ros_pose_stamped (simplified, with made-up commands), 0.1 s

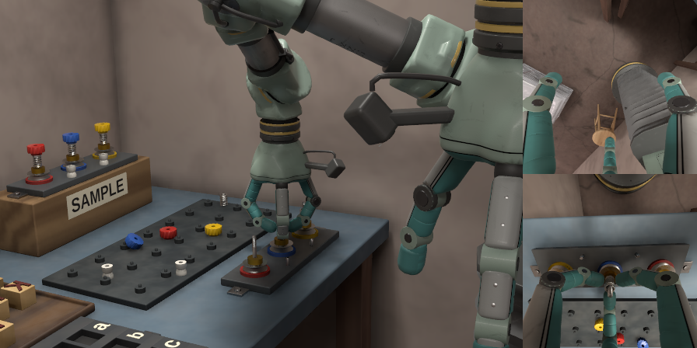R 138 -553 42, 0 0 -100, 100 -10 0, 19, tips 0 -17 132, 15 9 132, -16 9 132. L 444 86 258, 0 0 -100, 0 -100 0, 142, tips 0 82 147, 71 -41 147, -71 -41 147. Base. Camera 826 362 468, -56 -78 -28, -81 59 -2
right_pose: {position: {x: 0.1377, y: -0.5533, z: 0.0420}, orientation: {x: -0.741, y: -0.672, z: 0.002, w: 0.001}}
right_gripper: {position: 0.0191}
right_thumb: {thumb_x: 0.0000, thumb_y: -0.0174, thumb_z: 0.1319}
right_index: {index_x: 0.0151, index_y: 0.0086, index_z: 0.1318}
right_middle: {middle_x: -0.0157, middle_y: 0.0087, middle_z: 0.1319}
left_pose: {position: {x: 0.4442, y: 0.0862, z: 0.2584}, orientation: {x: -1.000, y: -0.001, z: 0.001, w: 0.000}}
left_gripper: {position: 0.1421}
left_thumb: {thumb_x: 0.0000, thumb_y: 0.0820, thumb_z: 0.1466}
left_index: {index_x: 0.0711, index_y: -0.0410, index_z: 0.1465}
left_middle: {middle_x: -0.0711, middle_y: -0.0410, middle_z: 0.1465}
base: {forward: 0.0000, left: 0.0000, turn_left: 0.000}

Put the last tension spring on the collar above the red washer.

right_pose: {position: {x: 0.1383, y: -0.5534, z: 0.0544}, orientation: {x: -0.741, y: -0.672, z: 0.002, w: 0.001}}
right_gripper: {position: 0.0197}
right_thumb: {thumb_x: 0.0000, thumb_y: -0.0176, thumb_z: 0.1320}
right_index: {index_x: 0.0158, index_y: 0.0091, index_z: 0.1319}
right_middle: {middle_x: -0.0155, middle_y: 0.0095, middle_z: 0.1328}
left_pose: {position: {x: 0.4441, y: 0.0863, z: 0.2585}, orientation: {x: -1.000, y: -0.001, z: 0.001, w: -0.001}}
base: {forward: 0.0001, left: 0.0001, turn_left: 0.000}
